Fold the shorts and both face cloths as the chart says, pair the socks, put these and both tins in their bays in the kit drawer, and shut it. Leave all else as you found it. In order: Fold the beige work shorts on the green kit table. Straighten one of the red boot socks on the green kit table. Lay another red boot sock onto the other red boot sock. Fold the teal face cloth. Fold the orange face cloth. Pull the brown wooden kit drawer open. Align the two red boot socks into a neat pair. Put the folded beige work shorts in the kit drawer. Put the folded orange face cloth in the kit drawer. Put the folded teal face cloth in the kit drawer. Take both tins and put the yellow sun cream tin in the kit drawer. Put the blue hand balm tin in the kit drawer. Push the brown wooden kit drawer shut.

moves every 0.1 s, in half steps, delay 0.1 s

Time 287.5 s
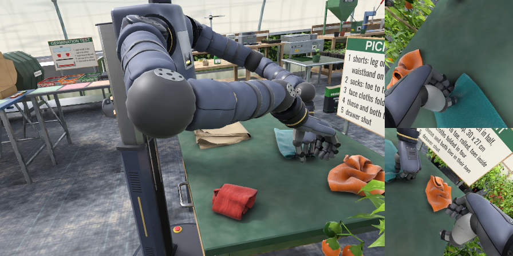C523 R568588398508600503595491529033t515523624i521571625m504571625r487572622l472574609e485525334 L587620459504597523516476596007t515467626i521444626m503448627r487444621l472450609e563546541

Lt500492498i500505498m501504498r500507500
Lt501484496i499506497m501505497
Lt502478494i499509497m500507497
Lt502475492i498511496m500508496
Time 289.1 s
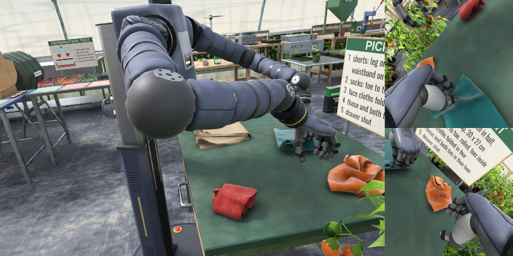C523 R568588398508600503595491529033t515523624i521571625m504571625r487572622l472574609e485526334 L588610466500600499517501598003t515465625i522446626m504448627r487453622l472451609e558544557

L507476544480502504500
L507478544483500503500
L506484537487500504500
L505490525490500502500
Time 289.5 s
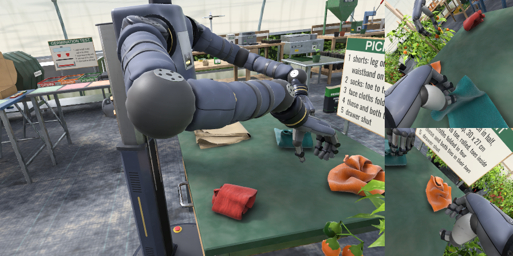C523 R568588398508600503595491529033t515523624i521571625m504571625r487572622l472574609e485526334 L589604475498599484518516597003t515465625i522446626m504448627r487453622l472451609e552544567

L503494513
L498498504499500502500
hold
L501500498
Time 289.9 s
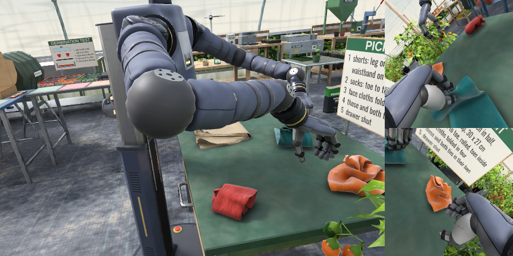C523 R568588398508600503595491529033t515523624i521571625m504571625r487572622l472574609e485526334 L590603478496598480518521596003t515465625i522446626m504448627r487453622l472451609e550544570

hold
hold
R499500502501498498500 L501500507496500500500
R498500504501492498500 L502500514493500501500
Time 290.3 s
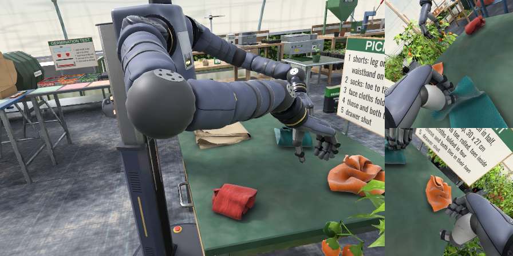C523 R568588398508600503595491529033t515523624i521571625m504571625r487572622l472574609e485526334 L590603478496598480517521596003t515465625i522446626m504448627r487453622l472451609e550544569

R496500507501488498500e497490496 L503502526490500502500
R496498509502484496500e497486496 L505502534487500503500
R495498511503482495500 L508502538486500502500
R495498511503480495500 L505504538485500504500
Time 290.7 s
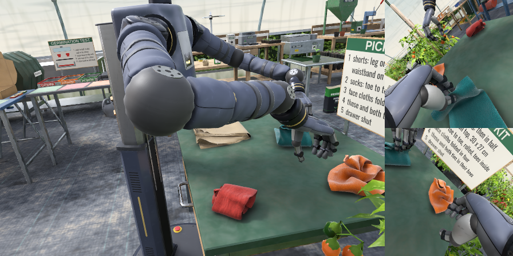C523 R568588400510599505592489537033t515523624i521571625m504571625r487572622l472574609e484524333 L591603483495596472517528594003t515465625i522446626m504448627r487453622l472451609e547545572

R493500510503480495500 L505504538485500504500
R496500509503480495500 L508504538483500503500e486504511
R495500511503478495500 L506508537483502503500
R495500511504480496500 L506516537485502504500
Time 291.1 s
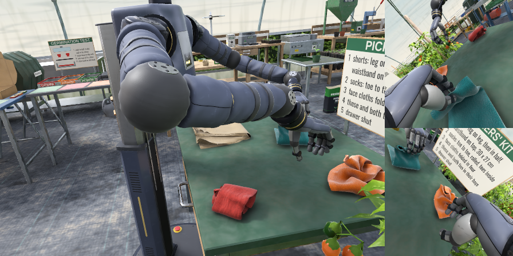C523 R567588402513599508585485551033t515523624i521571625m504571625r487572622l472574609e483523333 L592603491493592461517540590003t515464625i522446626m504448627r487452622l472451609e542547575

R495500511504482496500 L505520534485500504500
R496500509503482495500 L505520530487500504500
R497500505502486496500 L504518522490502502500
R498500504501490498500 L504512515493500501500
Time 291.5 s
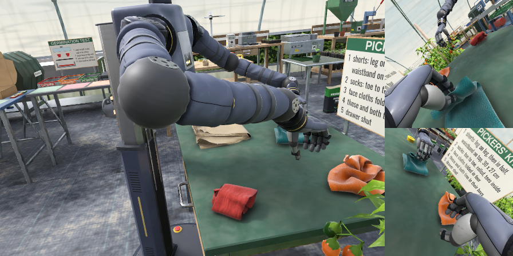C523 R566588405515598513576480562033t515523624i521571625m504571625r487572622l472574609e483521333 L593607498490586451516550585002t515464625i522446626m504448627r487452622l472451609e540550575

L500506509
hold
hold
hold
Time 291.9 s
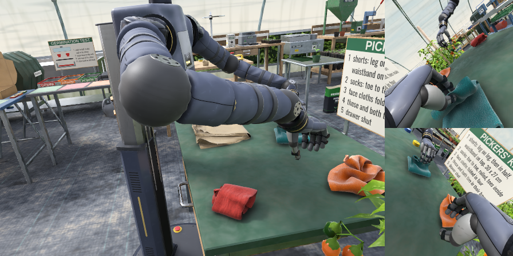C523 R566588405516598514573479565033t515523624i521571625m504571625r487572622l472574609e484520333 L593609500490585448516553583002t515464625i522446626m504448627r487452622l472451609e540552574

L502504505497502501500
L503508513495502502500
L503512517493500501500
L503518521490500502500
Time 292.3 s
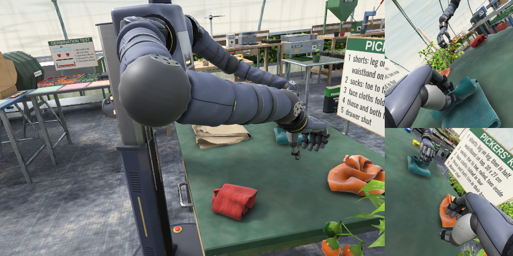C523 R566588405516598514573479565033t515523624i521571625m504571625r487572622l472574609e484520333 L594610502489583446516555582002t515464625i522446626m504448627r487452622l472451609e540553573

L503522521490500502500
L503524517493500501500
L503520513495500502500
L501514507
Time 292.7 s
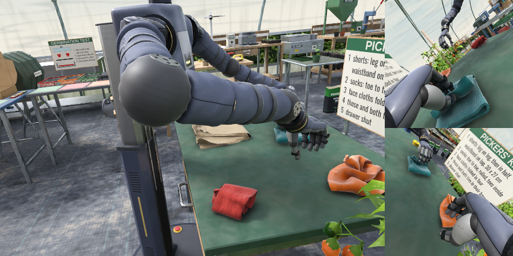C523 R566588405516598514573479565033t515523624i521571625m504571625r487572622l472574609e484520333 L594614506488580441515560578002t515464625i522446626m504448627r487452622l472451609e540556570

L500508504
hold
L500500500498500499500
hold
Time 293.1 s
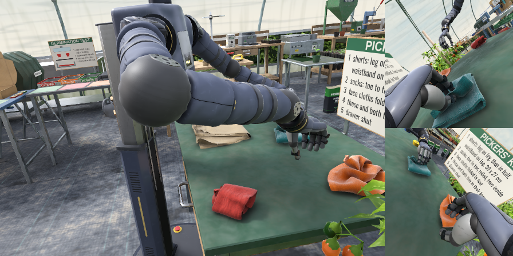C523 R565588405516598514573479565033t515523624i521571625m504571625r487572622l472574609e484520333 L594616506488579440515561578002t515464625i522446626m504448627r487452622l472451609e541557568

hold
L499498497i498512495
Lt501486495i498506497m500504497r500495501l499495501
L497498496t501500498i499495499m500493498r500486501l499488501
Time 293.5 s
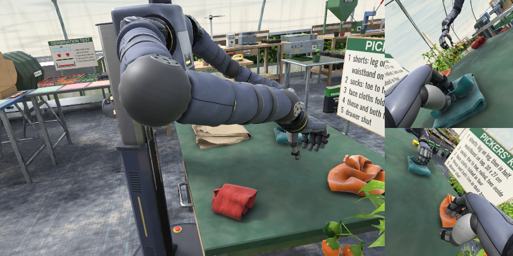C523 R566588405515598514573479565033t515523624i521571625m504571625r487572622l472574609e484520333 L595615506488579439515562577002t515464625i522445626m504447628r487452622l472451609e541557568

L498498495t500509499i499486500m500489498r500483500l500482501
L498498495t500511500i499489499m500487499r501489499l500487500
L499496493t500510500i499492499m500490499r500492499
Lt500504500i500498499m500495499l501496499
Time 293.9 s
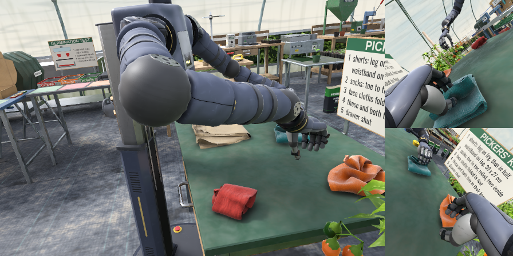C523 R566588405516598514573479565033t515523624i521571625m504571625r487572622l472574609e484520333 L594615505488579439515562577023t515472624i521433626m504435626r488436621l472434610e540557569

L499498497m500499500
L499498497i500501500
Ll500499500
hold
hold
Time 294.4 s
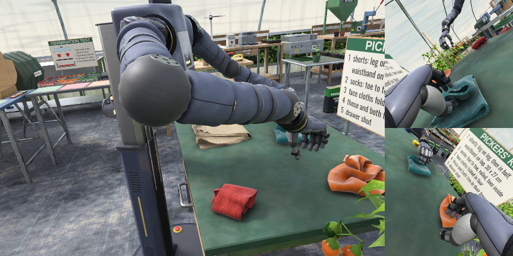C523 R566588405516598514573479565033t515523624i521571625m504571625r487572622l472574609e484520333 L594615504488579439515562577027t515474624i521433625m504432625r487433621l473430609e540557569

L501500507503500499500
L504498515504500500500
L505496525507500499500
L506496532513500497500e502478519
L506492532515498496500e500472527
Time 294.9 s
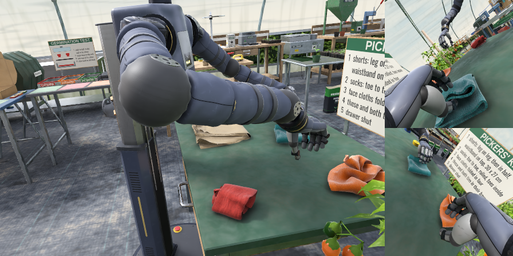C523 R566588405516598514573479565033t515523624i521571625m504571625r487572622l472574609e484520333 L595614507488581442515559579027t515474624i521433625m504432625r487433621l473430609e540556570

L508486533515498496500
L507480530517496497500
L506478528519494498500
L505474516519492498500
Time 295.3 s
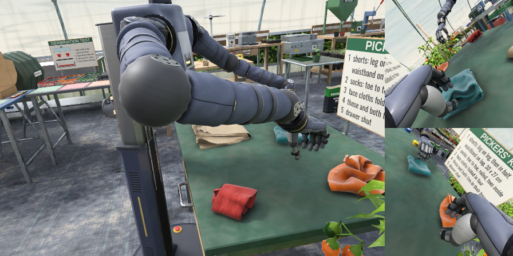C523 R566588405515598514573479565033t515523624i521571625m504571625r487572622l472574609e484521333 L596612515491587452515549586027t515474624i521433625m504432625r487433621l473430609e539550576

L504472504517492497500
L505470498517490497500
L504468497517488497500
L502466496514488498500
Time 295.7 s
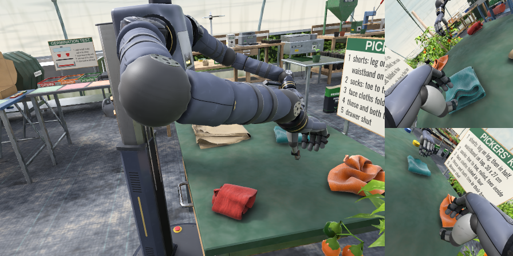C523 R566588405515598514573479565033t515523624i521571625m504571625r487572622l472574609e484521333 L598606517496593464510536593027t515474624i521433625m504432625r487433621l473430609e537543582

L502468496513490500500
L502474496512492499500
L500482496507494499500
hold
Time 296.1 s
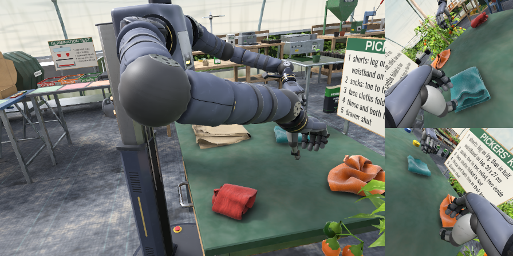C523 R565588405516598514573479565033t515523624i521571625m504571625r487572622l472574609e484521333 L598600517499597474503526597027t515474624i521433625m504432625r487433621l473430609e536537586

L500498500
hold
hold
R499500502501504498500 L502498492500498500500t500503501i500496501m500496500r500496500l500496500
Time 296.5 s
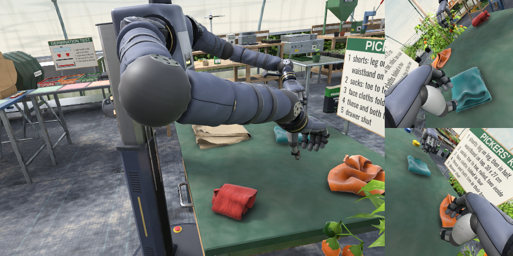C523 R566588405515598514573479565033t515523624i521571625m504571625r487572622l472574609e484521333 L598599517499597475502525597027t515474624i521433625m504432625r487433621l473430609e536536587

R500502504504510497500 L504496484497496501500
R504506506504516497500 L504494475495494502500t500503500i500497500m500497500
R505508507504522496500 L505494467493490501500
R506510510505526494500 L506496461493488501500e508504493
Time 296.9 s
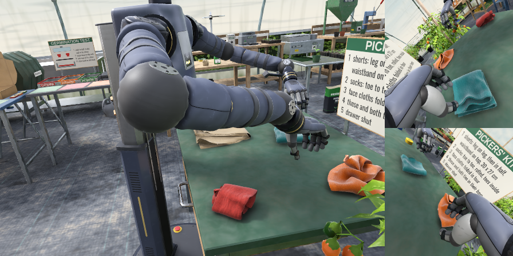C523 R566588406519597514578477558033t515523624i521571625m504571625r487572622l472574609e483523333 L599598513500596473498527596034t515477625i521429626m504428626r487429621l473426609e536537586

R506510510505526494500 L508496457492488503500e509504491
R508512511505528494500 L510496453490488502500
R510514512508528493500 L508498453490488502500
R511514510508528493500 L508498453492488503500
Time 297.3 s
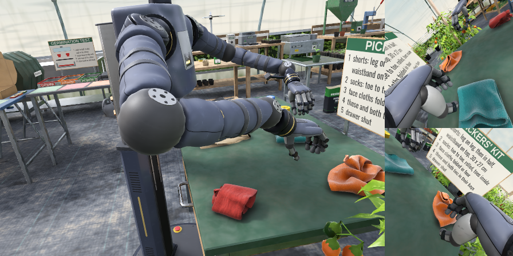C523 R568591408526596514587471540033t515523624i521571625m504571625r487572622l472574609e481532335 L601597503501594467488533594034t515478624i521429625m504428626r487429621l473426609e538539584

R509514509505528494500 L509498451492488503500
R508514511505528494500 L511500452491488500500
R510516512506528492500 L509500451491488500500
R510518512505526489500 L510502449490488502500
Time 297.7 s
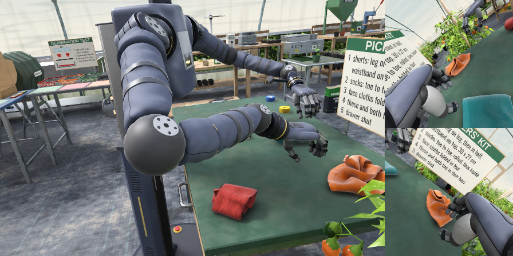C523 R570594411533593513592465519033t515523624i521571625m504571625r487572622l472574609e480543339 L604597492503592461479539590034t515478624i521429625m504428626r487429621l473426609e540542580

R510518512504526488500e501552530 L511504447491488500500
R510518512503526486500e502552532 L511508447489488499500e512518477
R512520513501524485500e496556538 L512510445489488499500
R512522513501524485500e494558544 L512516445489488499500
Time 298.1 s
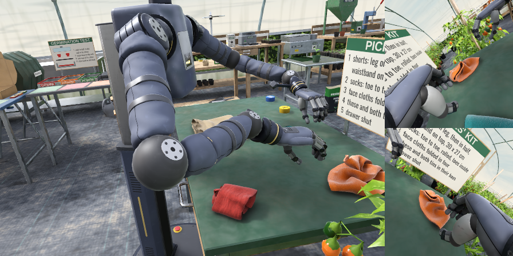C523 R573598413544589508590456499033t515523624i521571625m504571625r487572622l472574609e479555345 L606598480506589454471545584034t515478624i521429625m504428626r487429621l473426609e542547576

R512524513502524483500e495556547 L513520444489488499500
R512526513502524483500 L513526444490488497500
R512524513503524486500 L515526443490488497500
R512524513503524486500 L514526445489488499500
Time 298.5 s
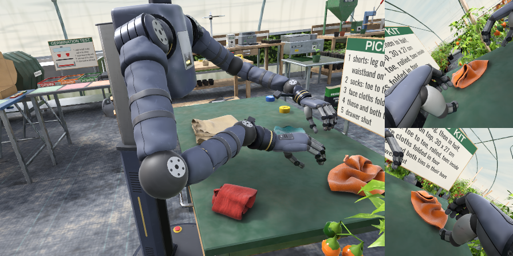C523 R576603415555583500582446483033t515523624i521571625m504571625r487572622l472574609e478567355 L609602467512585448465552578034t515478624i521429625m504428626r487429621l473426609e544554567

R512524513502522487500 L512526450491490500500
R509520509501516489500 L509522460494492499500
R506512505500510491500 L505514471496494498500
R503506504 L503506486
